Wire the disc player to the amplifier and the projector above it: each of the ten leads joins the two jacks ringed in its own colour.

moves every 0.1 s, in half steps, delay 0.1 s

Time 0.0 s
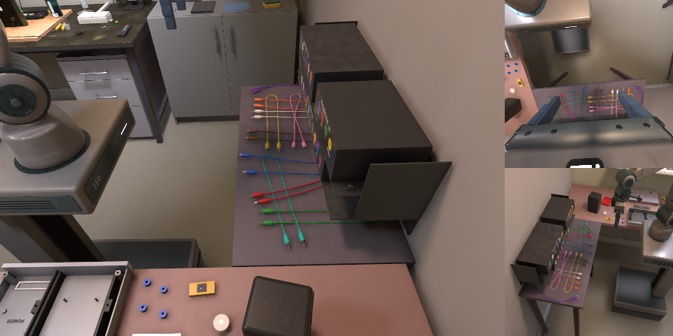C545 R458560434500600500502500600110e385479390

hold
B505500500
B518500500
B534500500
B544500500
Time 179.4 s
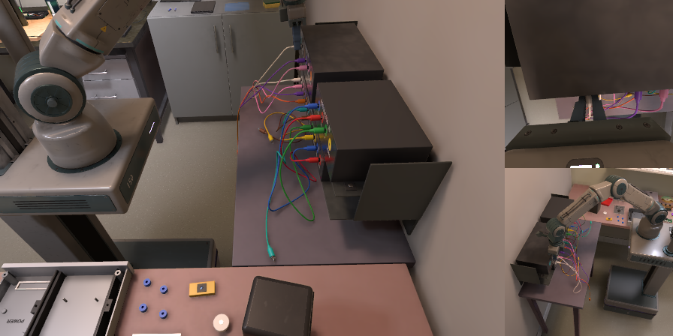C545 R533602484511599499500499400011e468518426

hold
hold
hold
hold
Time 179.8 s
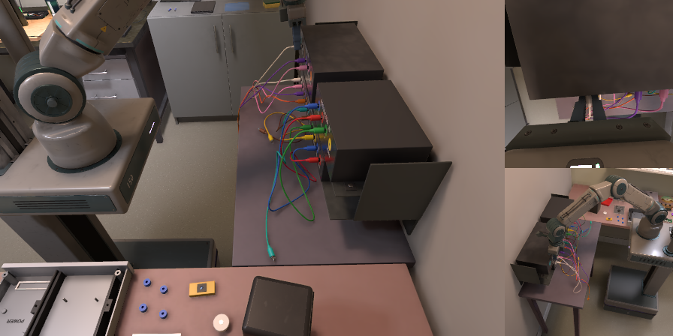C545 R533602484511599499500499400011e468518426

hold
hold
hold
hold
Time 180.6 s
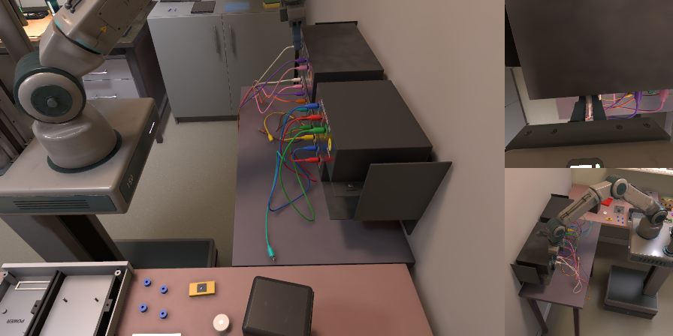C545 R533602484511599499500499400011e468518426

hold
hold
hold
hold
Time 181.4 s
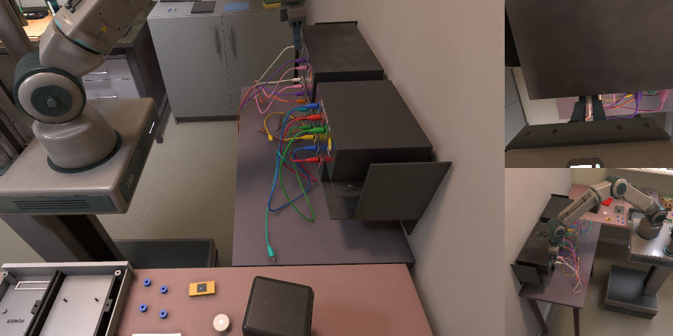C545 R533602484511599499500499400011e468518426

R502498501
hold
hold
R495500501
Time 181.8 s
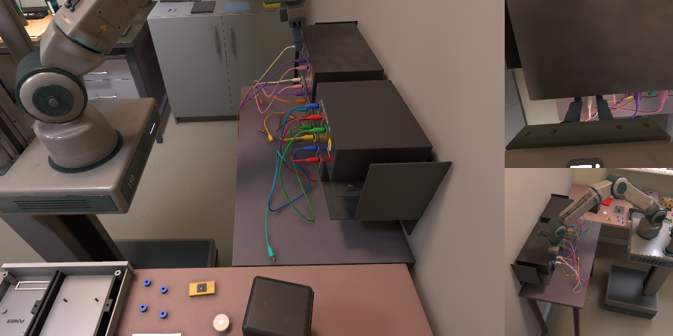C545 R533602484513599499500499400026e467516425

R481496501
R460488498
R432480477502502501500
R414478453502508501500
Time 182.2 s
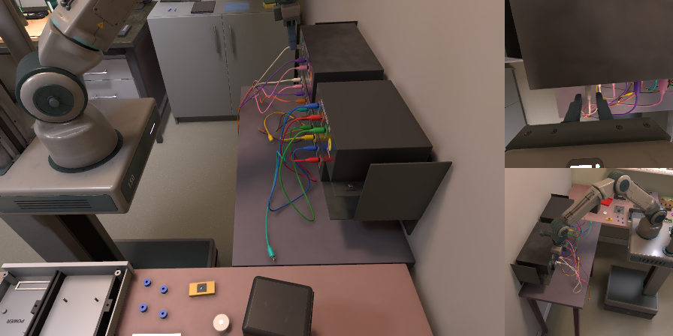C545 R529601484514599499500499400026e464513424

R423480417502526504500
R443488391504544505503e439432446
R462502379506558506500
R469514378505566507500
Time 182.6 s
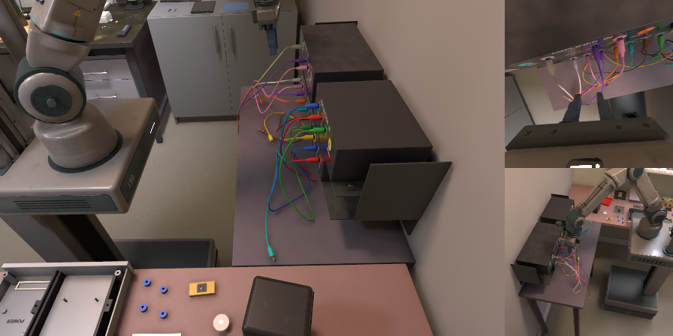C545 R513598466512599499478502402029e452498415

R476542389505570507500
R481570406503572506500
R485598434502572508500
R492614458502570508500
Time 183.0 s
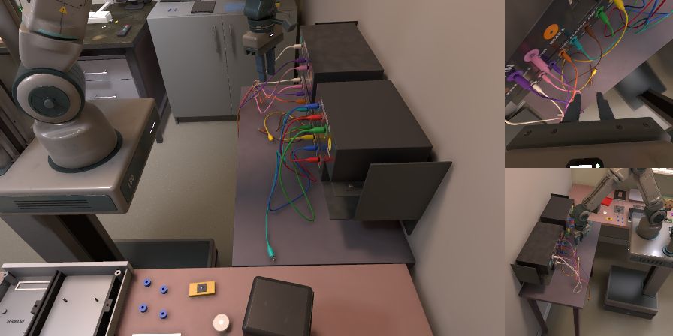C545 R508608444507600498434503425029e447493407

R502624480501568505500
R509624492500566504500
R513618498500550504500
R516608500501534503500
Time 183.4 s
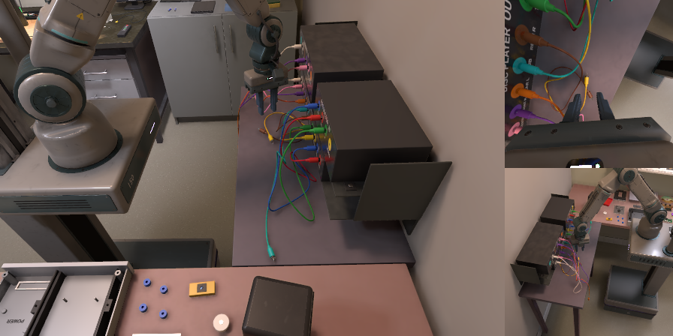C545 R509633441501600497407500465029e459503414

R512580500500516500500
R504550500
R500522500
R500508500
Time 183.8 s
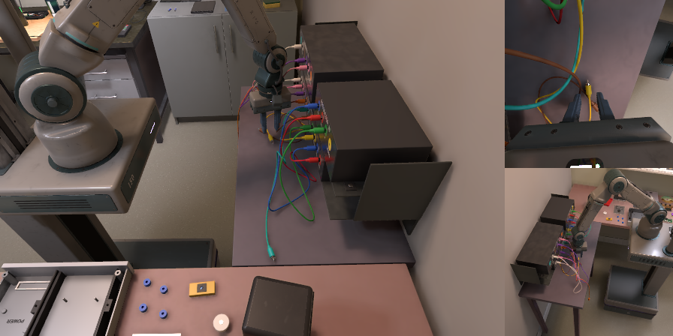C545 R510647441500600497403500474029e468515420

hold
hold
hold
R501508498500500500495
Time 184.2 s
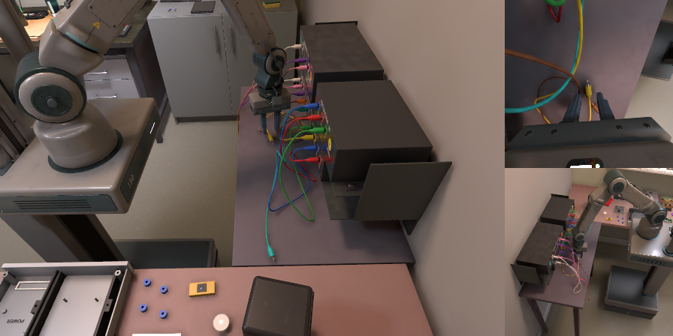C545 R510648441501600497403500474029e468516420

R501518498502498501500
R501526498
R501528498e510520510
R500524500
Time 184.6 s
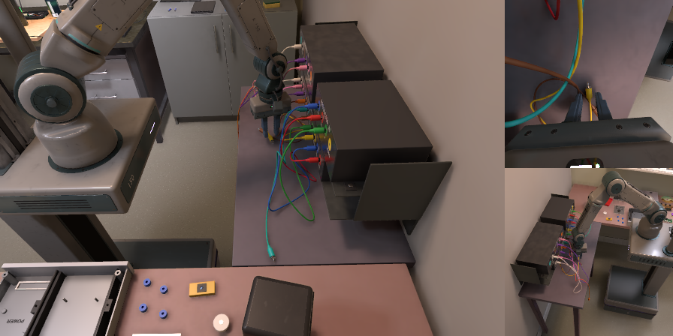C545 R511652440500600498404500473024e470518420

R500518500
R500510500
R498506499
hold
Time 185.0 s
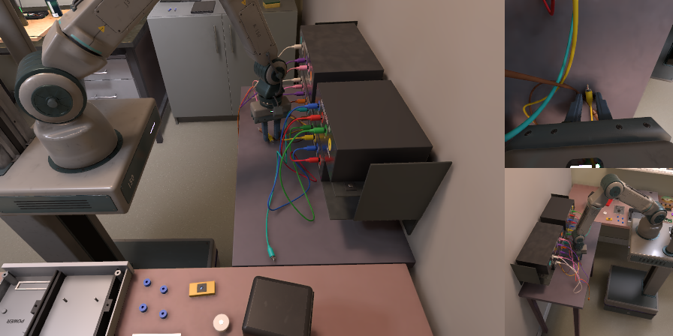C545 R511655440501600498404500473024e471520422

hold
R498502499500498500476
hold
hold
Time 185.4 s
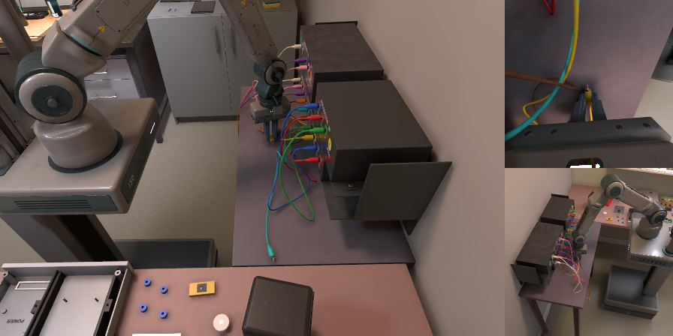C545 R511655440501600498404501473011e471520422

hold
hold
hold
R496484500
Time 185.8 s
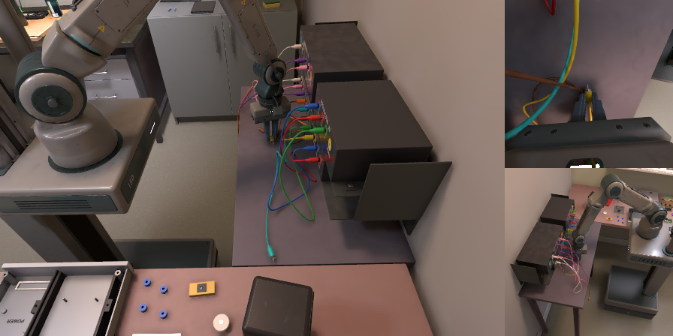C545 R511655440502600498404501472011e471520422

R493460500
R490422501
R488390500
R485370498
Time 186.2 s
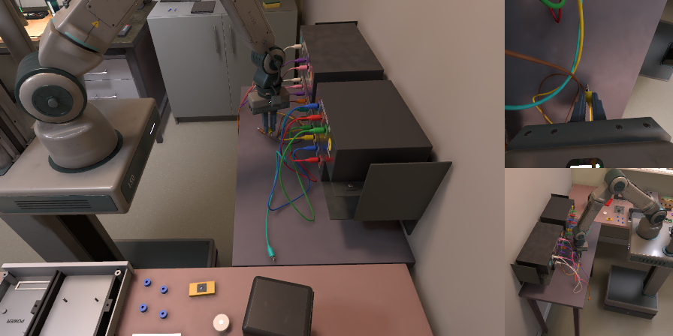C545 R509644441501600498404501472011e467514420

R486366496
R487366495499504502500
R490370490500514500500
R494390478501546498500
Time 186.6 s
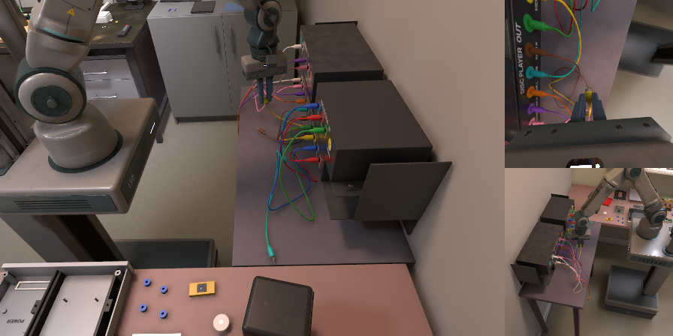C545 R506617440501600498403501475011e453498412

R498414464501580498500
R501442459501600498500
R502460457502608497500
R501474454502610497500e469486501
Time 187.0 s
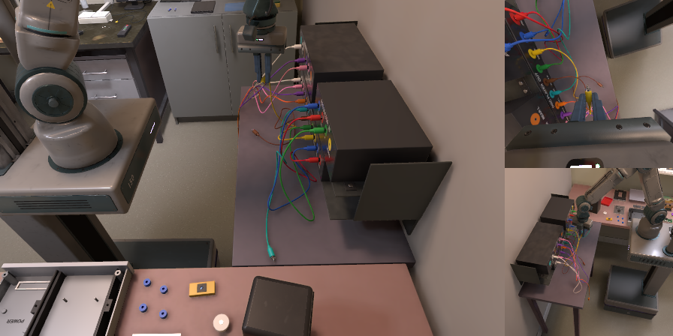C545 R506600433502600498405503531011e440490407

R502480453504610498500
R505488452505608496500
R506492450505608496500
R504496449505608496500
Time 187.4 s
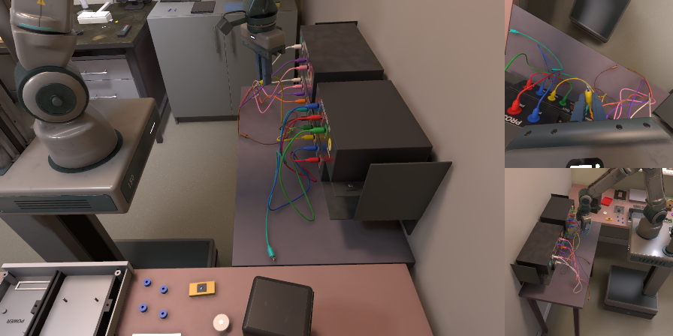C545 R506597423504600499454503589011e435487406

R504498449505610496500
R504498449505610496500
R504500449506608497500
R504500449506608497500
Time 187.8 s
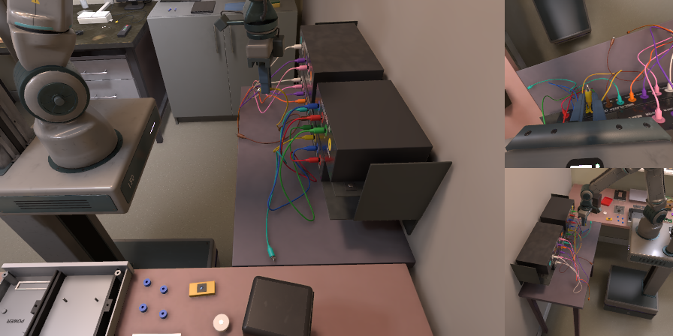C545 R507596412506600499531499595011e433486406

R504500449509608496500
R504500449509608496500e498500508
R504500449509610496500
R506500450508610498500
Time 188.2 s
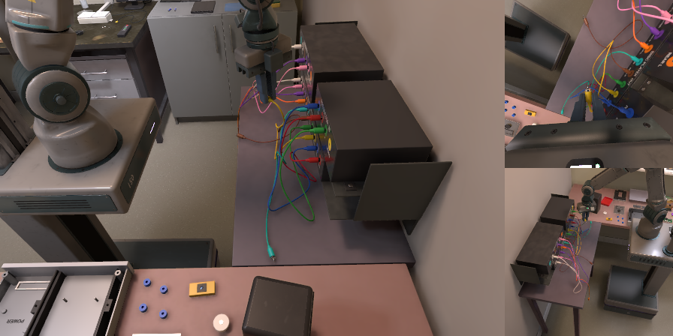C545 R508596402508600500588493547011e432486406

R506500450508608498500
R504500449509608496500
R502500448509608496500
R504500449511608497500
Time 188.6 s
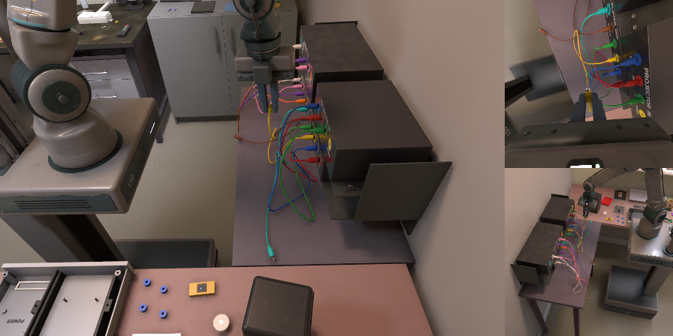C545 R509596392510600500595490470011e433487408

R504500449511608497500
R506502446514608496500
R506502441514606496500
R512504431511596497500
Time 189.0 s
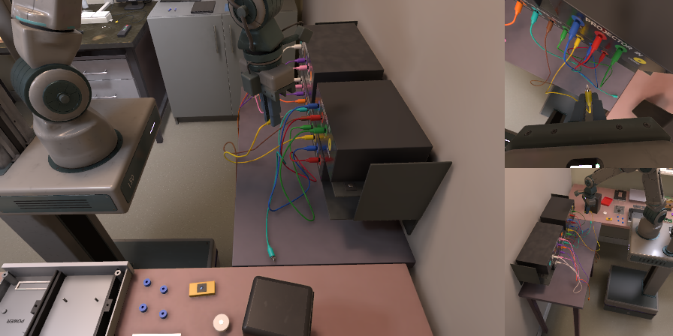C545 R509596381512599500547495412011e436488410

R519508428508578498500e548528514
R522514446505548499500
R524516470503520499500
R515512490
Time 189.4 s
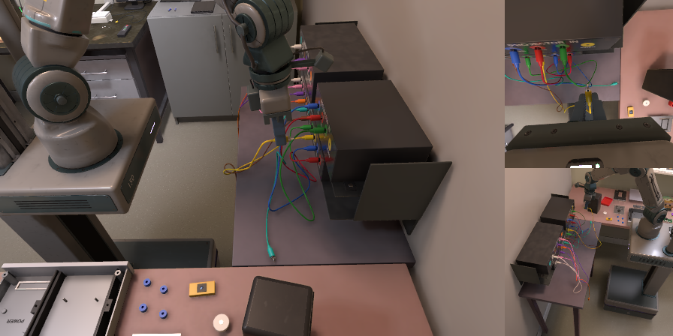C545 R513598369513599500503500400011e444493412

R505504499
hold
R499498502500500500500
R500500500
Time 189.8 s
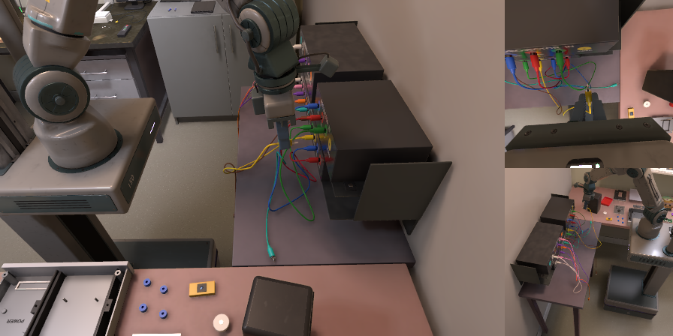C545 R514599368513599500501500400011e447495412

hold
hold
hold
hold
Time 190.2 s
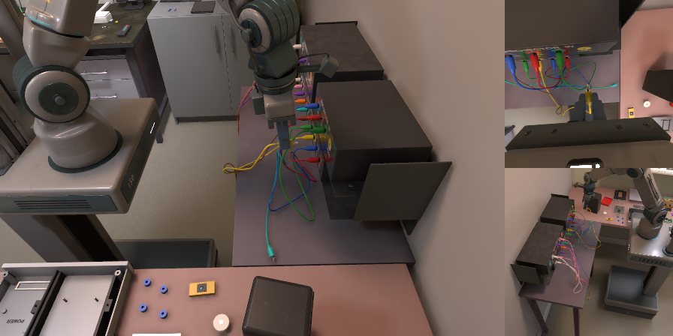C545 R514599368513599500501500400011e447495412

hold
hold
R521504500
R540508502
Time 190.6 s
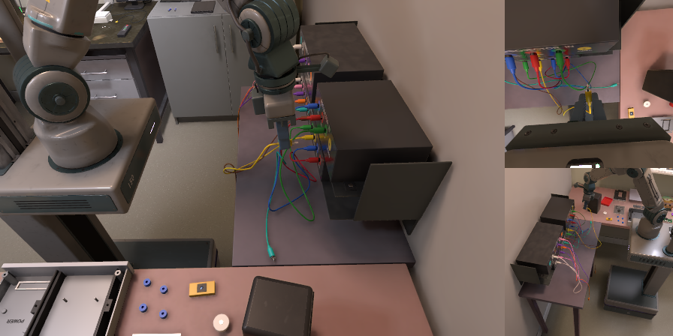C545 R515599368513599500501500400011e447495412

R558510503500502500500
R561508503
R550504501
R535502499
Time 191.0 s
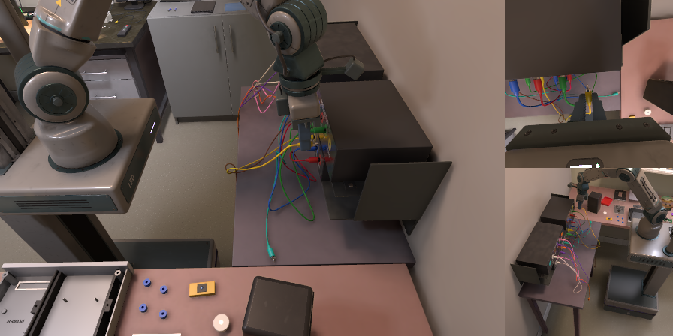C545 R526601368513599500500500400011e455500414

R522500499
R516498500
R513498501
R514500499
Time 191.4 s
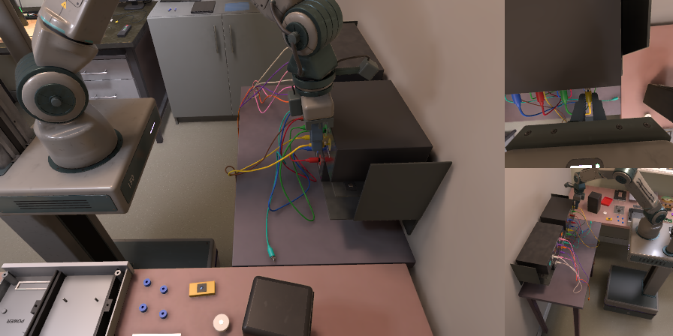C545 R530601368513599500500500400011e459503413

R521500500
R523498500
R523498500
R521498500
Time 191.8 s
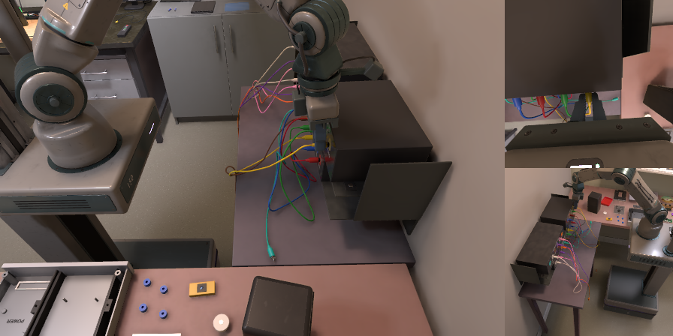C545 R532601368511599500500500400011e461505413

R519498499
hold
hold
hold
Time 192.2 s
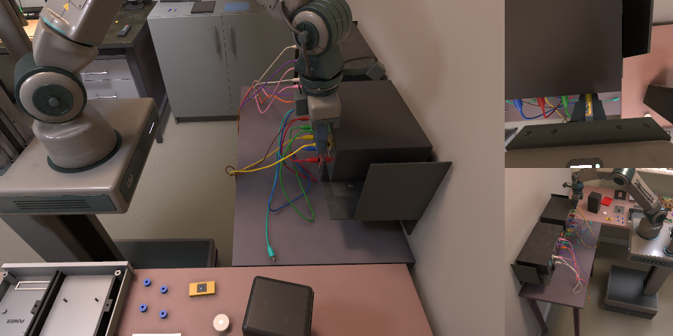C545 R532601368511599500500500400011e461505413

hold
hold
hold
hold
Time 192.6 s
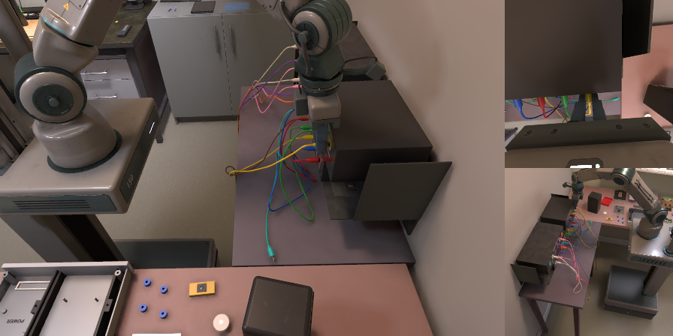C545 R532601368511599500500500400011e461505413

hold
hold
hold
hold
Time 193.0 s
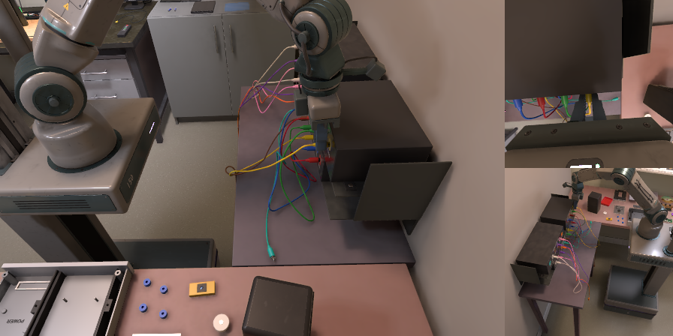C545 R532601368511599500500500400011e461505413

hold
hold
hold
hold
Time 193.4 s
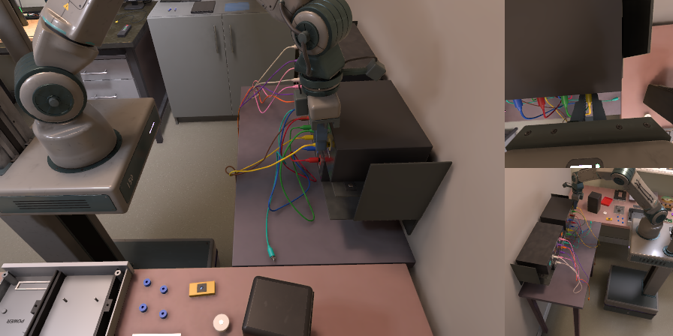C545 R532601368511599500500500400011e461505413

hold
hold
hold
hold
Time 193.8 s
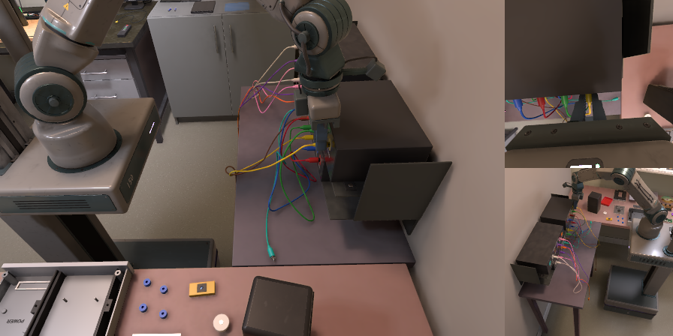C545 R532601368511599500500500400011e461505413

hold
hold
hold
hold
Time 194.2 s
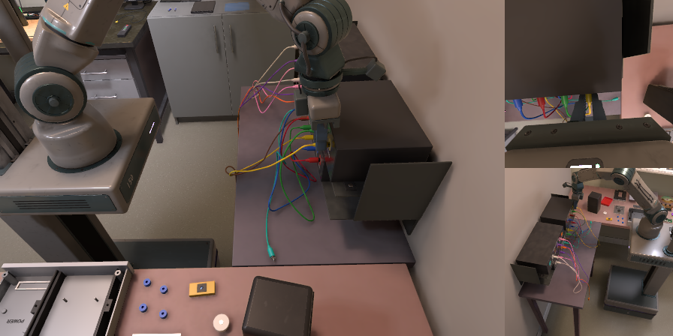C545 R532601368511599500500500400011e461505413

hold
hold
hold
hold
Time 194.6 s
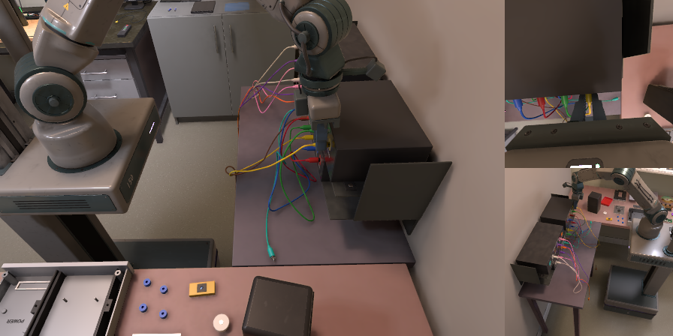C545 R532601368511599500500500400011e461505413

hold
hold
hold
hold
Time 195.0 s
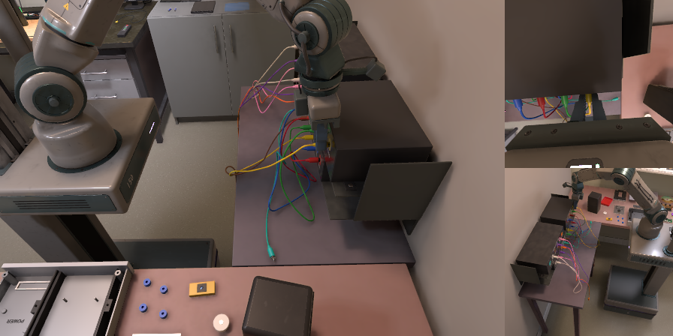C545 R532601368511599500500500400011e461505413

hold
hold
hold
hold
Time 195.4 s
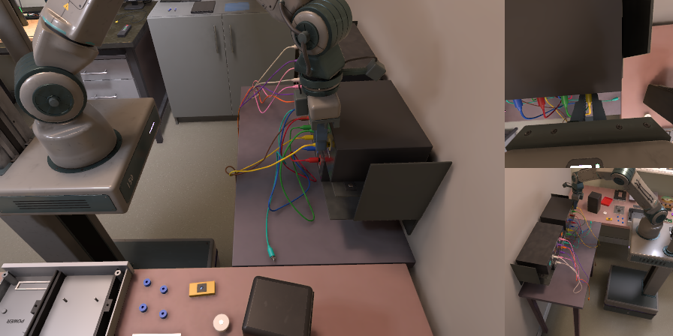C545 R532601368511599500500500400011e461505413

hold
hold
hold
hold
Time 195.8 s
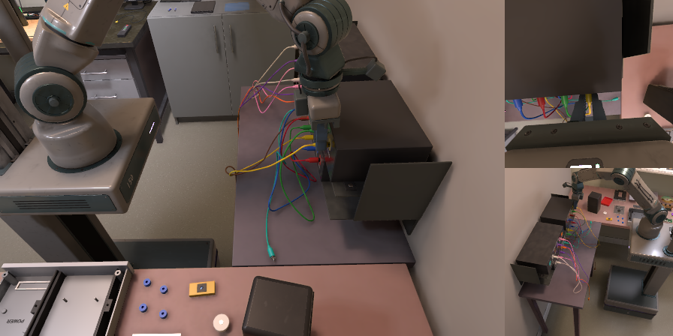C545 R532601368511599500500500400011e461505413

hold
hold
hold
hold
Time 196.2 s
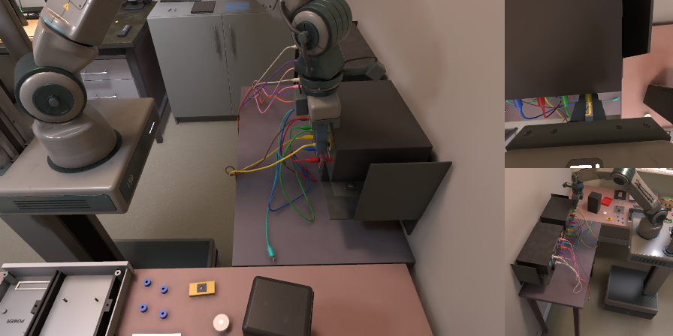C545 R532601368511599500500500400011e461505413

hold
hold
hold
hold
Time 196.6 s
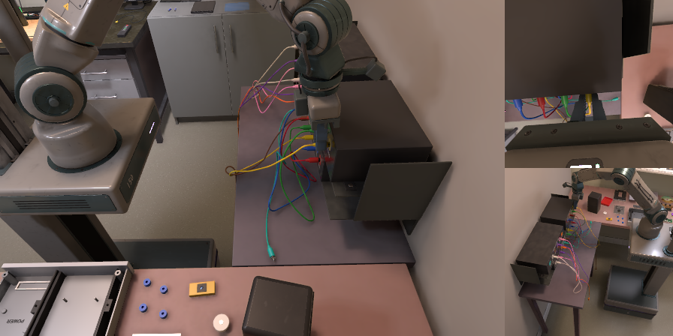C545 R532601368511599500500500400011e461505413

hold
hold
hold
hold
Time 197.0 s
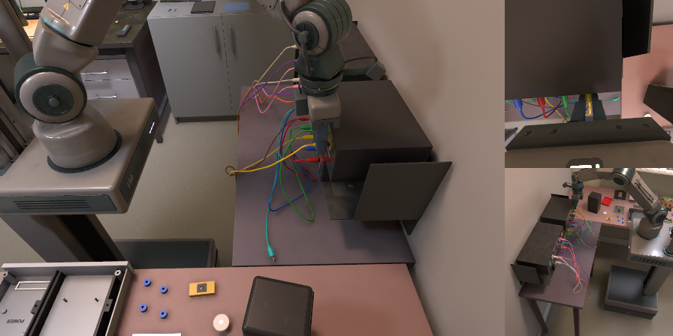C545 R532601368511599500500500400011e461505413

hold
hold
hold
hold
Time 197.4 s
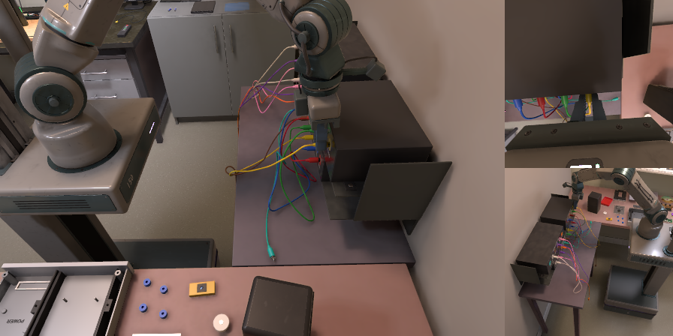C545 R532601368511599500500500400011e461505413

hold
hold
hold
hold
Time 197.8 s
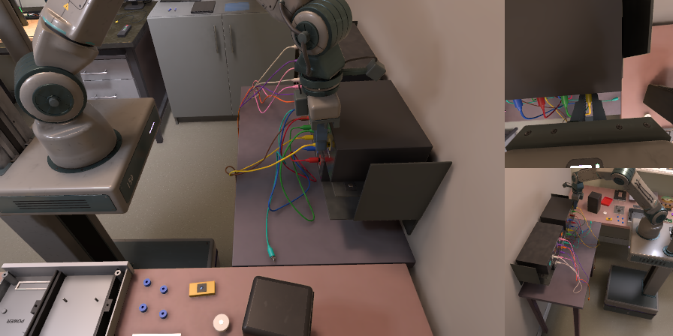C545 R532601368511599500500500400011e461505413

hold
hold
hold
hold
